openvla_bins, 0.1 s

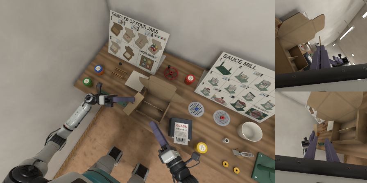R 76 161 603, -41 -68 61, 45 43 78, 26. L -26 43 678, 96 -1 -28, -28 2 -96, 2. Base. Camera 1624, -6 -33 -94

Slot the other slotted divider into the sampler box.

128 128 128 128 128 128 52 134 132 127 114 128 121 0 128 128 128
